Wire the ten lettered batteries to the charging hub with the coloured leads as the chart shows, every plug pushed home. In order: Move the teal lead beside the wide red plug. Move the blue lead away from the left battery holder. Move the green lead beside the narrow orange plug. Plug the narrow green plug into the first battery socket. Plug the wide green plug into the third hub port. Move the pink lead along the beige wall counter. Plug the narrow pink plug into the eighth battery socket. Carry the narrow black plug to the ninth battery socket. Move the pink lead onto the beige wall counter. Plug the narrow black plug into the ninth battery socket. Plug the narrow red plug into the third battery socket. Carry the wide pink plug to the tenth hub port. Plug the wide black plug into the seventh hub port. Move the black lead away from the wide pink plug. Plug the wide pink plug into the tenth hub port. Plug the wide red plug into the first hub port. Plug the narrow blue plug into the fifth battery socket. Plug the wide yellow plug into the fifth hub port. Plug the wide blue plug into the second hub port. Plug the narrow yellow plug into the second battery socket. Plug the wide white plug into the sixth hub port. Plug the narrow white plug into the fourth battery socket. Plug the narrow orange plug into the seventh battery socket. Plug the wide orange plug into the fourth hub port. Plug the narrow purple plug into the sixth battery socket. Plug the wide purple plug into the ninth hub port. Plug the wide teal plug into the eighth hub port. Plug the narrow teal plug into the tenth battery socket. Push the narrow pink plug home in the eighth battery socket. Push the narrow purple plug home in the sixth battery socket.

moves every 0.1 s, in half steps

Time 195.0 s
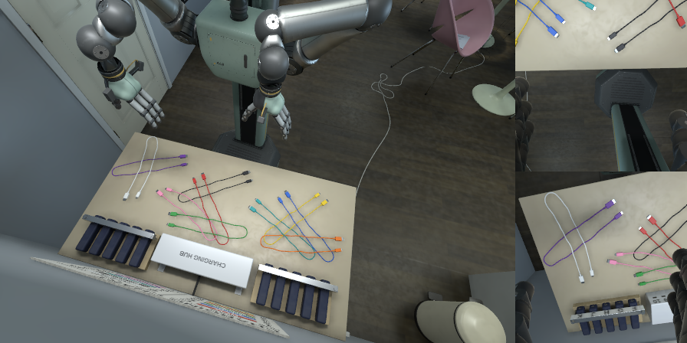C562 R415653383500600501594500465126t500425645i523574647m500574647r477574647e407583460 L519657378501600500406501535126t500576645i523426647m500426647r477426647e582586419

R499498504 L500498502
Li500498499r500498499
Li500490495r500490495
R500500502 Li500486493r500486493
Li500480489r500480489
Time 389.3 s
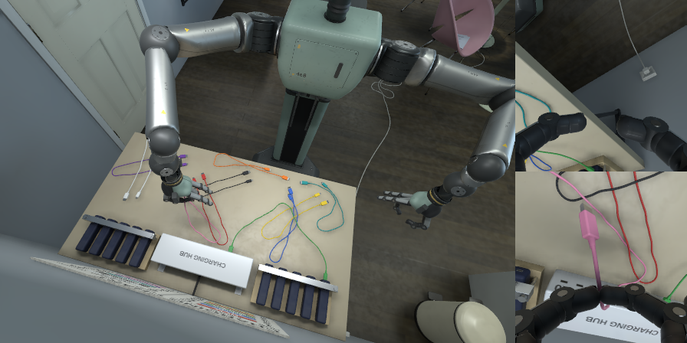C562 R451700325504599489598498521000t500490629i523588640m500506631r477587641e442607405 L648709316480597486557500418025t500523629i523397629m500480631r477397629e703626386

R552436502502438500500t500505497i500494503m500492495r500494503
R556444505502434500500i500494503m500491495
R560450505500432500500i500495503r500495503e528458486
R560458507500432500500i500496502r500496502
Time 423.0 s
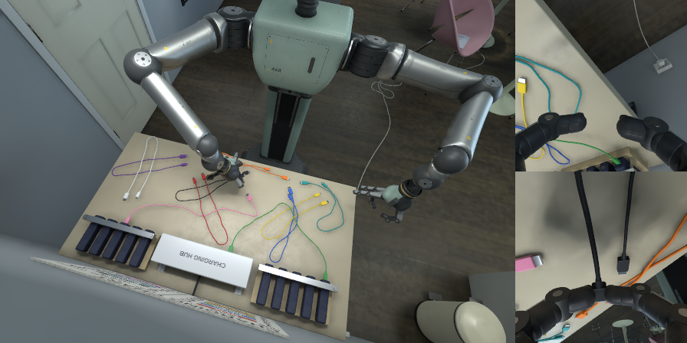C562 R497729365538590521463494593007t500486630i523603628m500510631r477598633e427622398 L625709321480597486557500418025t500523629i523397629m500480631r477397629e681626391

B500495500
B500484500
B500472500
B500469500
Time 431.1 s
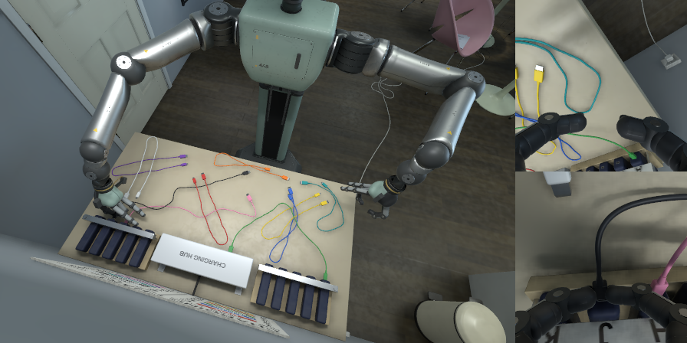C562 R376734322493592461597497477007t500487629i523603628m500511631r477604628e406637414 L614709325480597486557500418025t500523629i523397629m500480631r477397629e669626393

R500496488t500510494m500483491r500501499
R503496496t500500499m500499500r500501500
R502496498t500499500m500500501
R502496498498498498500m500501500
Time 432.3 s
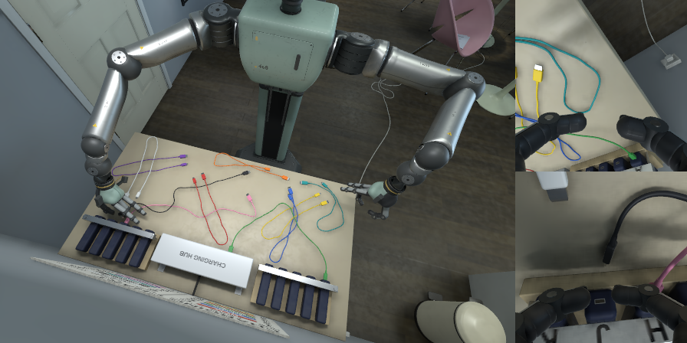C562 R377735322497589454598493481017t500482629i523602629m500517630r477603629e401637421 L614709324480597486557500418025t500523629i523397629m500480631r477397629e669626394

hold
R501494506t500499500m500502500
R505478517t500496500m500504500
R511462536500500498500
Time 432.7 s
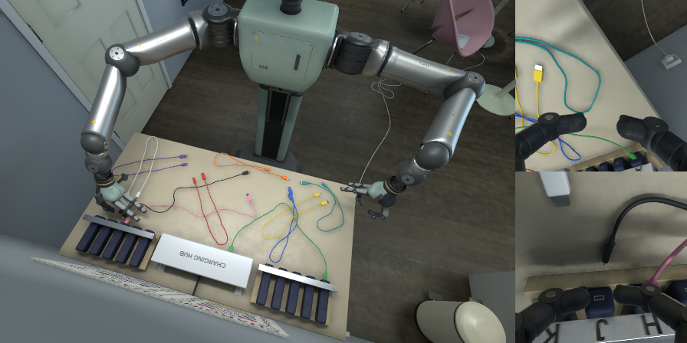C562 R378732325497589454598493481021t500480629i523602629m500519630r477603629e400636423 L614709324480597486557500418025t500523629i523397629m500480631r477397629e669626394

R519466574504498490500t500497500e467470568
R528482610506496485500e464476592
R531492626507494481500e466486602
R533498629508492477500e475492599
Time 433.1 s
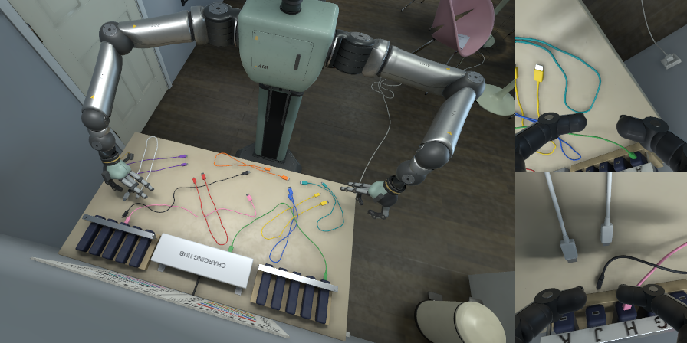C562 R384728348508590458597483483025t500478629i523602629m500520631r477603629e392631443 L614709325480597486557500418025t500523629i523397629m500480631r477397629e669626394

R535502629510492475500e483496595
R532500606510492475500
R512498524510490473500
R492500436510490475500
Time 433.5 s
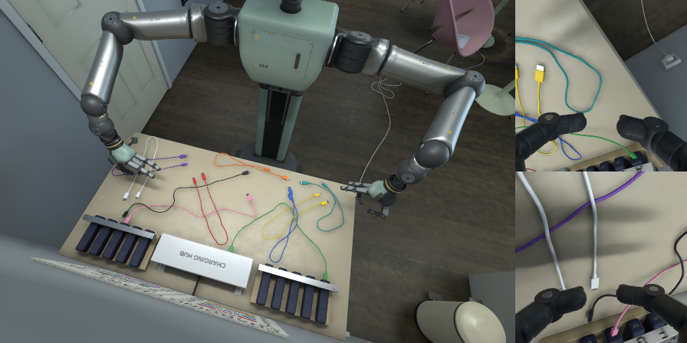C562 R388727361528589464593466488025t500478629i523603629m500520631r477603629e390630455 L614709325480597486557500418025t500523629i523397629m500480631r477397629e669626394

R484502396509494479500e534498343
R481502402509496483500e550496344
R477492415506496489500e562508358
R482492434503498492500e564524386
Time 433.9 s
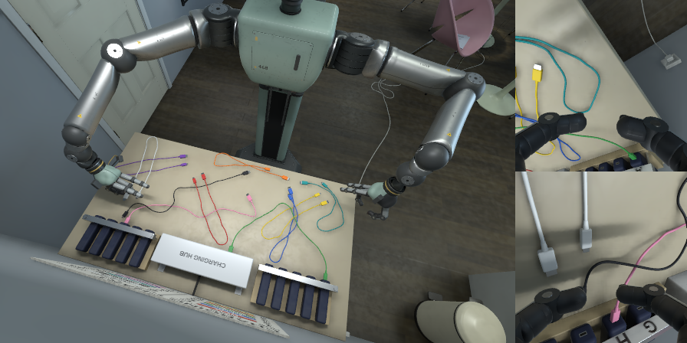C562 R384728340540587471589456489025t500478629i523603629m500520631r477603629e400631423 L613710324480597486557500418025t500523629i523397629m500480631r477397629e669626394

R486496447501500496500e558536412
R485502451500500498500e564556425
R485506453500500498500e571582434
R492512462e563598457
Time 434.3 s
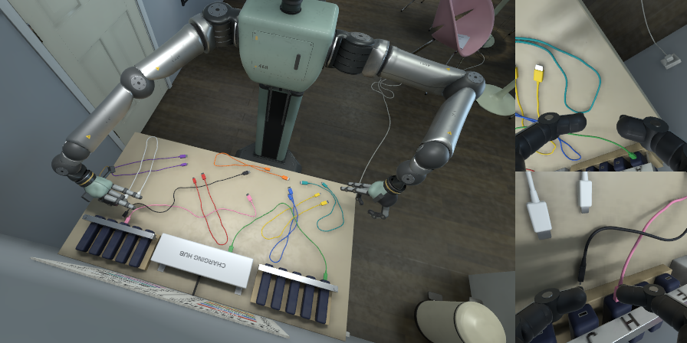C562 R381729329542586472588454489025t500478629i523603629m500520631r477603629e414643406 L614709324480597486557500418025t500523629i523397629m500480631r477397629e669626394

R499512482e536584489
R502508498498500500500e515548508
hold
hold
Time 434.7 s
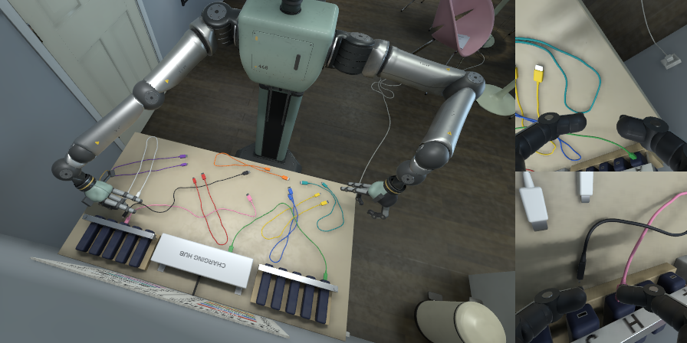C562 R381731327542586472588454489025t500478629i523603629m500520631r477603629e419654404 L614709325480597486557500418025t500523629i523397629m500480631r477397629e669627394

hold
hold
hold
hold
hold
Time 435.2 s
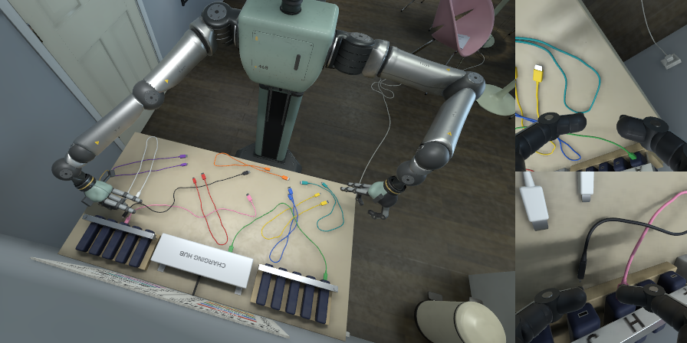C562 R381731327542586472588454489025t500478629i523603629m500520631r477603629e418654404 L614709324480597486557500418025t500523629i523397629m500480631r477397629e669626394

hold
Re508510499
Re510512498 B500499500
R505498505e510510500
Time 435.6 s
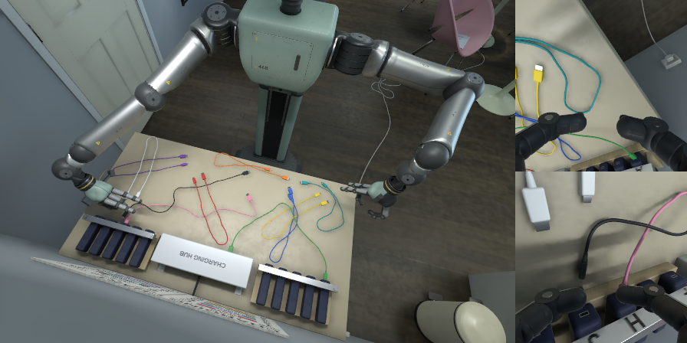C562 R381731327542586472588454489025t500478629i523603629m500520631r477603629e419656404 L613709324480597486557500418025t500523629i523397629m500480631r477397629e669627394

R505496505e508506499
Re506504501 B501499500
hold
R503498505
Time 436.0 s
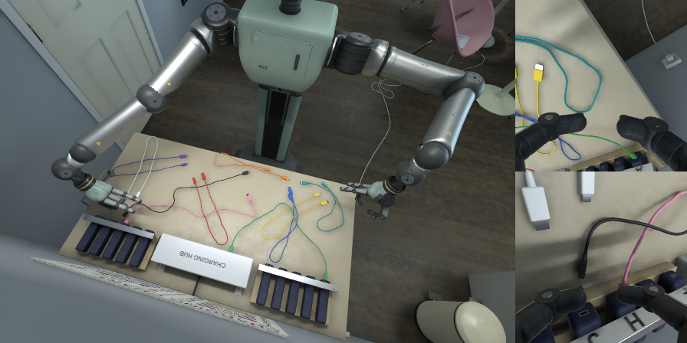C562 R381731327542586472588454489025t500478629i523603629m500520631r477603629e420658404 L613709324480597486557500418025t500523629i523397629m500480631r477397629e669627394

Re507496495
Re509496491
R505496505e507494495
Re505496497 B501499500
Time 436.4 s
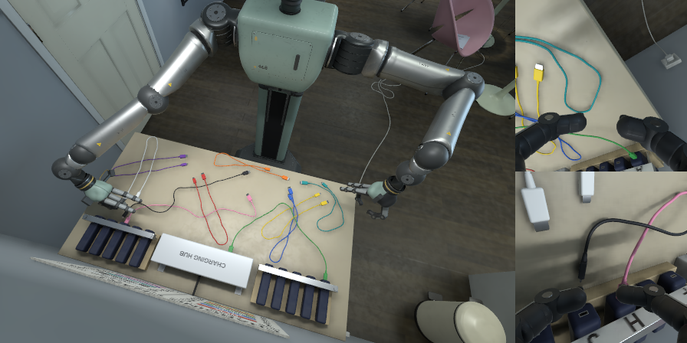C562 R381731327542586472588453489025t500478629i523603629m500520631r477603629e421658403 L613709324480597486557500418025t500523629i523397629m500480631r477397629e669627394

Re503494496
Re500492498
R503498505e500490500
Re500492500
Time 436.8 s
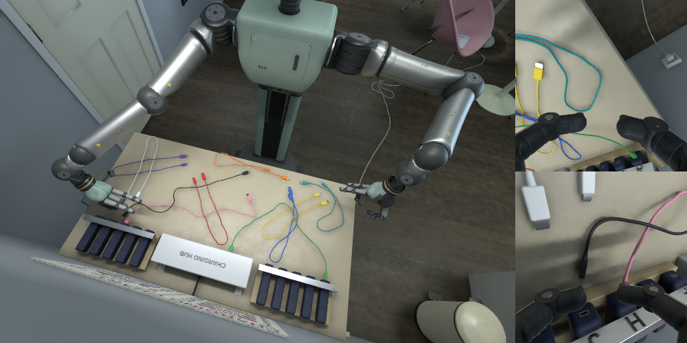C562 R381731327542586472588453489025t500478629i523603629m500520631r477603629e421657402 L613709324480597486557500418025t500523629i523397629m500480631r477397629e668627394

hold
hold
hold
R503498505
R505498507e501494496 B501499500
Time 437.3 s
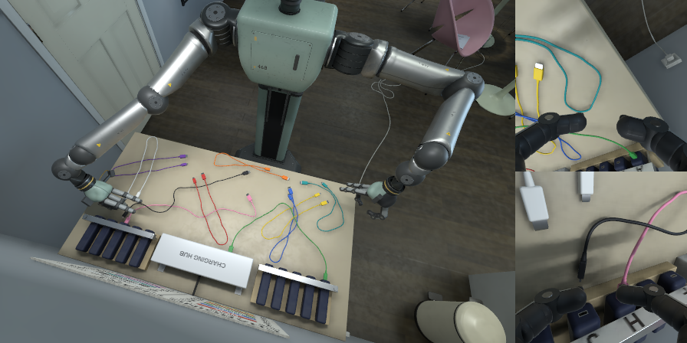C562 R381731327542586472588453489025t500478629i523603629m500520631r477603629e421657402 L613709324480597486557500418025t500523629i523397629m500480631r477397629e668626394

R511498508e508488489 B502497500
R515496508e510486485 B504494500
R519498509e510486485 B505492500
R521498511e510486485 B506491500
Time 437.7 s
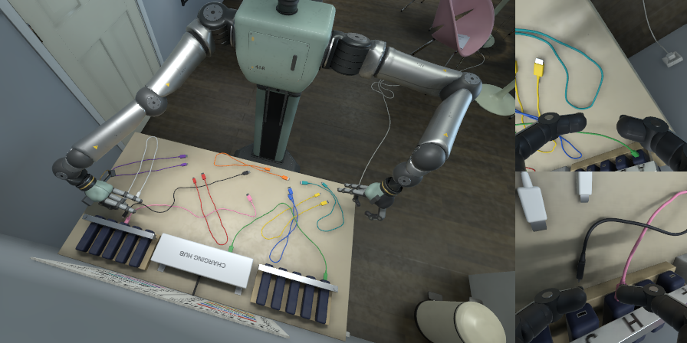C562 R381731327542586471588453489025t500478629i523603629m500520631r477603629e421655398 L610709323480597486557500418025t500523629i523397629m500480631r477397629e666626393

R524498512e510486485 B507490500
R526496514e508486489 B508489500
R526498514e505486491 B507489500
R526498512e503484492 B507489500
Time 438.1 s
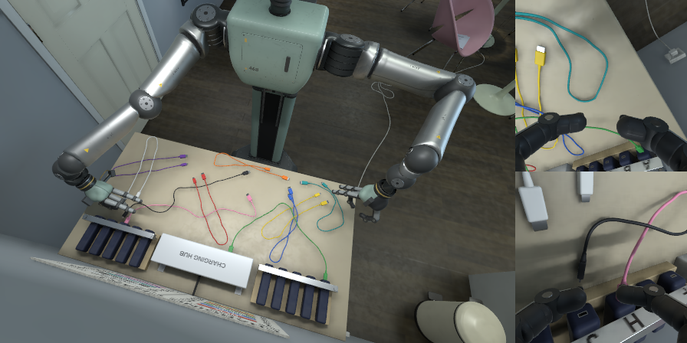C562 R381731327542586471588454489025t500478629i523603629m500520631r477603629e419653393 L604709321480597486557500418025t500523629i523397629m500480631r477397629e660626391

R526496512e501484494 B507489500
R521496511e499486496 B506491500
R519498511e496488497 B505492500
R515498510e494488497 B504494500
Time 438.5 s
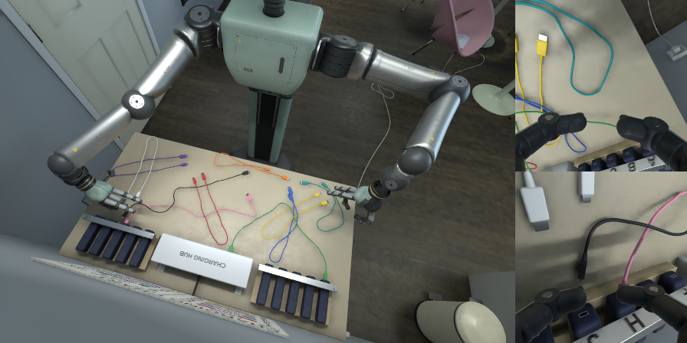C562 R381731327542586472588453489025t500478629i523603629m500520631r477603629e415651390 L600709320480597486557500418025t500523629i523397629m500480631r477397629e656627390

R511496508e496492499 B503496500
Re496494499
hold
hold
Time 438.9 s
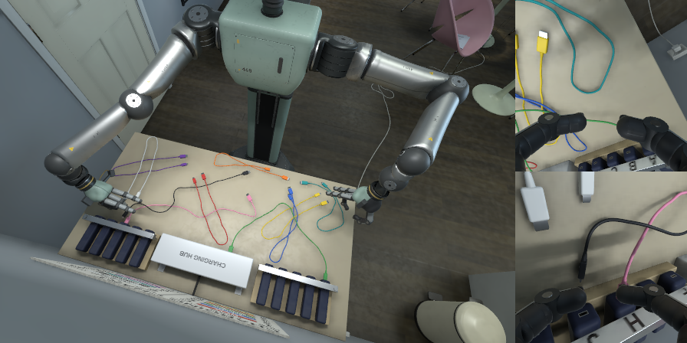C562 R381731327542586472588454489025t500478629i523603629m500520631r477603629e413650390 L599709320480597486557500418025t500523629i523397629m500480631r477397629e655626389

hold
hold
hold
Re491494505
Re480486511
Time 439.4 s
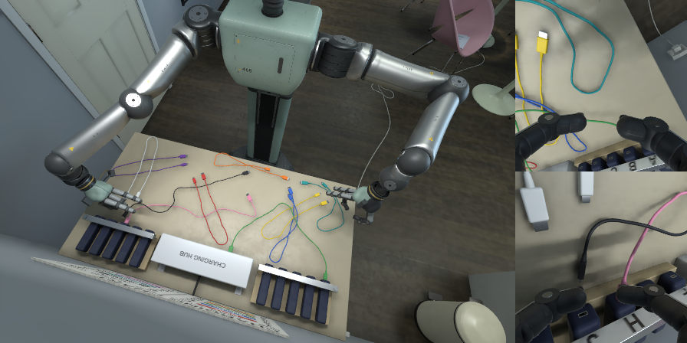C562 R381731327542586472588453489025t500478629i523603629m500520631r477603629e413649390 L599709319480597486557500418025t500523629i523397629m500480631r477397629e655626389

R501498504e471482516
Re464482523
R501498504e461484528
Re459486532
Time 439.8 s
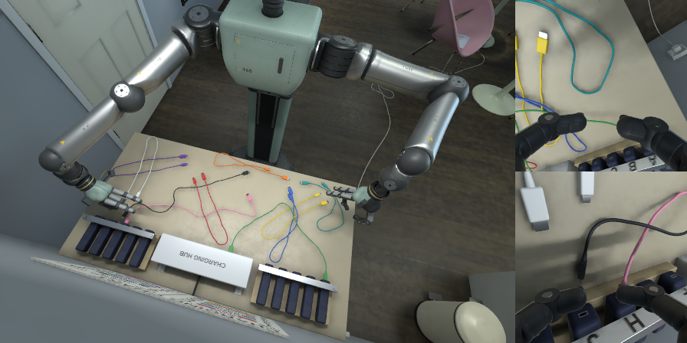C562 R381731327542586472588454489025t500478629i523603629m500520631r477603629e406646394 L599709320480597486557500418025t500523629i523397629m500480631r477397629e655627389

Re458488536
Re464492535
Re467490531
Re474488526
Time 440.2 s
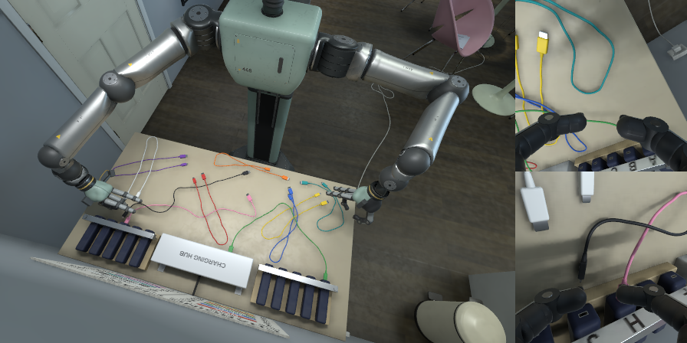C562 R381731327542586472588454489025t500478629i523603629m500520631r477603629e397643402 L599709320480597486557500418025t500523629i523397629m500480631r477397629e655626389

Re481486519
R505502507502502502500
R506502511503506509500
R508500513504510515500
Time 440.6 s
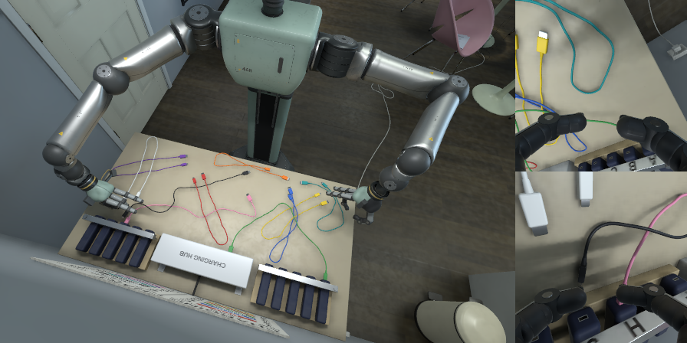C562 R382731328539588472589456487025t500478629i523603629m500520631r477603629e392641409 L599709319480597486557500418025t500523629i523397629m500480631r477397629e655626389

R506498513507516521500
R508498511508518524500
R509498509510518526500
R509500509512518526500e498484500
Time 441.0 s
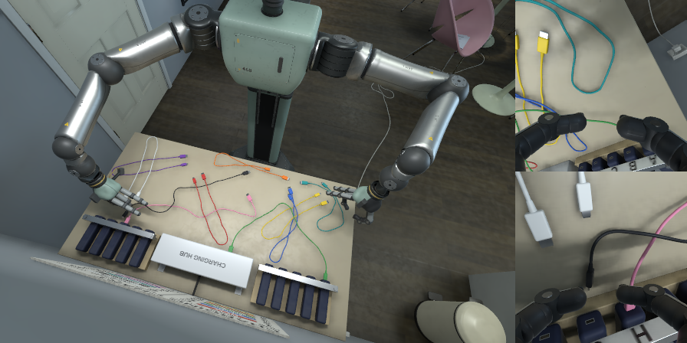C562 R383732330520595475593474473025t500478629i523603629m500521631r477603629e386640417 L599709320480597486557500418025t500523629i523397629m500480631r477397629e655626389

R507500509512518524500
R507498509513518522500
R507500509513516520500
R506500511512512516500
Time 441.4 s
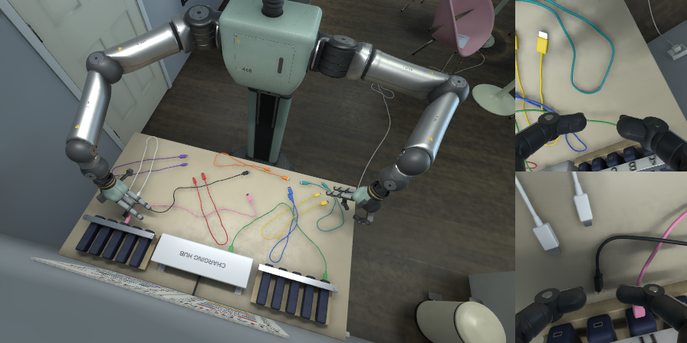C562 R384732332500599483591493459025t500478629i523603629m500521631r477603629e388637415 L599709320480597486557500418025t500523629i523397629m500480631r477397629e654626389

R506500513508508511500
R507500509505506507500
hold
hold
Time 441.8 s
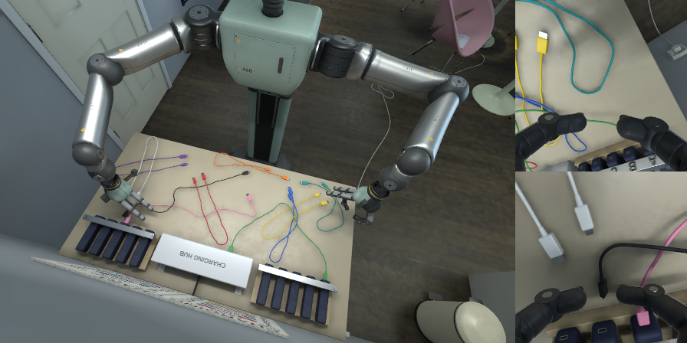C562 R385732334494599488589500454025t500478629i523603629m500521631r477603629e389637413 L599709320480597486557500418025t500523629i523397629m500480631r477397629e655626389

hold
hold
R503500505 B500499500
R506498503 B501497500
R508498503 B502496500
